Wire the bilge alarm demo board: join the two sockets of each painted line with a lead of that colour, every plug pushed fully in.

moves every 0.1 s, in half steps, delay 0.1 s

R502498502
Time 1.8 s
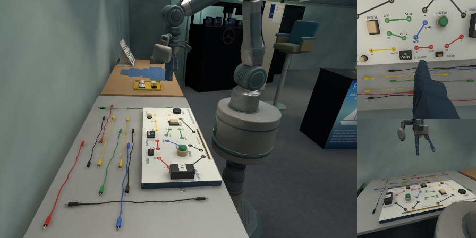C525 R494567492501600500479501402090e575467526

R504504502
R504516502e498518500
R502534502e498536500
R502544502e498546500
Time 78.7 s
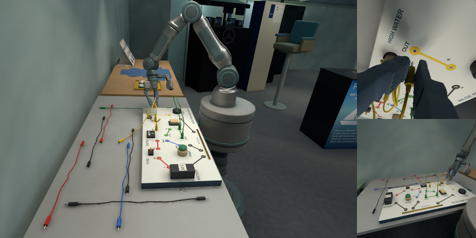C525 R474635568518591463594496534012e517498586

R504512500
hold
R502498500
hold
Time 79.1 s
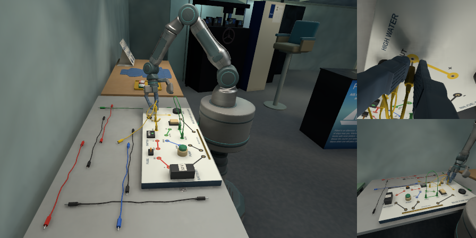C525 R475640568518591462594495534012e514500586

hold
hold
hold
hold
R502502498
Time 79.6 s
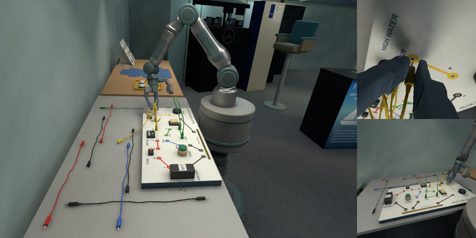C525 R475640568518591463594495534012e514500586

R500504498
R500504498
R502504500
R502504500
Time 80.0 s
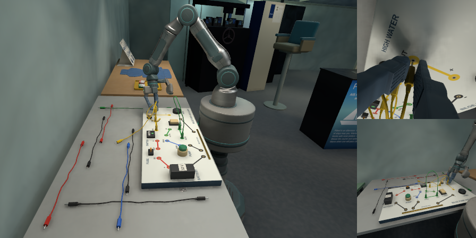C525 R474641568518591463594495534012e513501586

R502504500
R502504500
hold
R502500500
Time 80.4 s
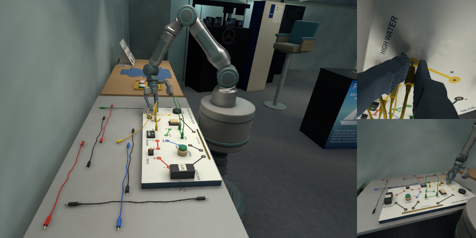C525 R475642568518591463594495534012e513502586

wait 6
R502498498
hold
hold
R502504498
R502510500
hold
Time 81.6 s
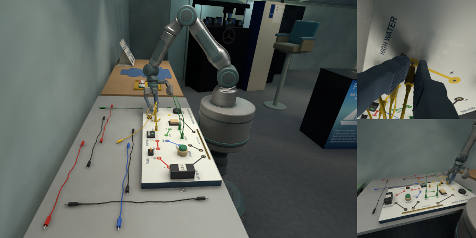C525 R475643568518591463594495534012e512502586

R502502498500500500510
R502498498500500500506
hold
hold
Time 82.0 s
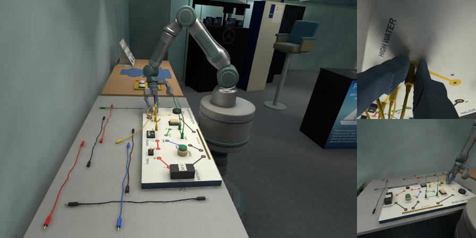C525 R475644568518591462594495534012e511503586

R502494500502500500500
R504480496506500504500
R508464490512500510500
R510458488516500512500
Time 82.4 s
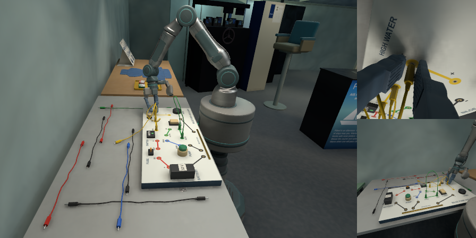C525 R475642568518592464594495534018e513501585

R506462488516498510500
R498480494512498506500
R494496498506500504500
R494502500502500502500
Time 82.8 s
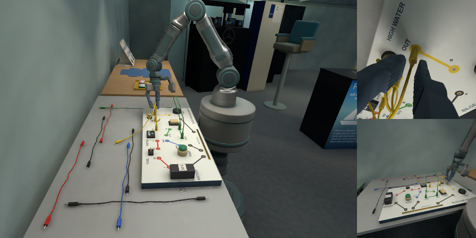C525 R476635565511596474594499535018e522494580

hold
hold
R502496500500500500482
hold
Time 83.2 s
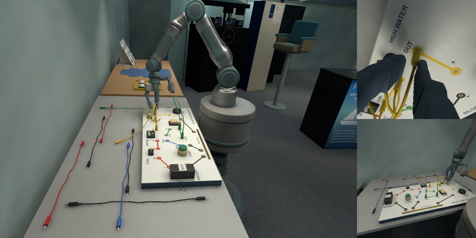C525 R475636565510596475594499535018e522494580

R502498500
hold
hold
R500504500
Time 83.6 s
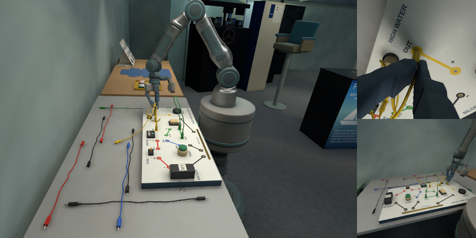C525 R475636565511596476594499535002e522494580

R502512500
R502516500
R502518500
R500518500
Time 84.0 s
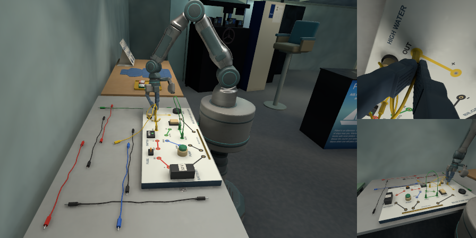C525 R475638565510596476594499535002e520495580

R502516498
R502520498
R502522498
hold
hold
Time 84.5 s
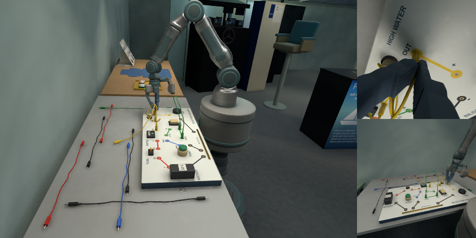C525 R475638565510596476594499535002e519496580

R502512500
R502504500500500500518
R502502500
R502502500500500502500
hold
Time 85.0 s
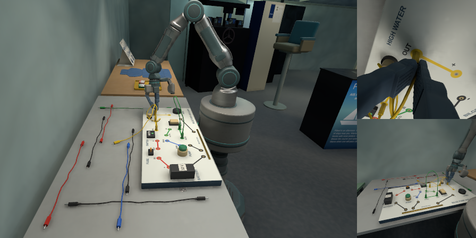C525 R475638566511596476594498535006e520496580

R502498504
R498482518500504504500
R494458532500512508500
R490434522496522510500
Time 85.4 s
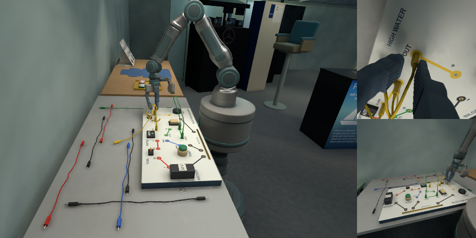C525 R474637567509597476594500533020e521495581

R486422500494532510535
R478432474488544504500
R475448454482550496500
R471466446478552490500
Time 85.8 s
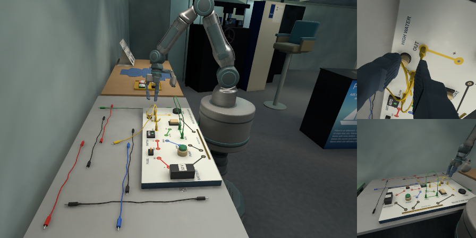C525 R471623567497596471599506510034e534487582

R473476444478552486500
R475482444476552484500
R475484446476550482500
R477488448476548480500
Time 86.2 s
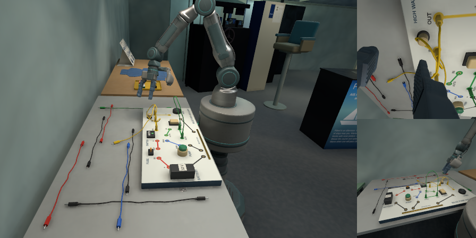C525 R464617556492591459596495471055e533487580

R477490448474548478500
R477492450474548478500
R477492452474546476500
R477492454474544474500
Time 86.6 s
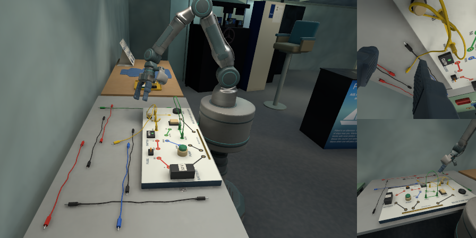C525 R458616545489584447577473442055e529490579

R479492454474544474500
R479492454474544474500
R479492454474544472479
R479492456474542470500
